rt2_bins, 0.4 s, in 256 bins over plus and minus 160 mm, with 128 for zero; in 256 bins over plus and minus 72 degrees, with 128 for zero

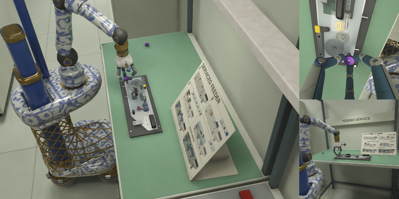R 255 -295 51, 1 1 -100, -72 69 0, 24, tips 0 -20 146, 18 9 146, -16 12 145. Base. Camera -319 -1511 1093, 37 64 -67, 83 -55 -7

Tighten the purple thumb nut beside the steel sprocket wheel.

0 128 128 128 128 129 129 191 128 125 128 132 131 129 124 129 129 128 128 128
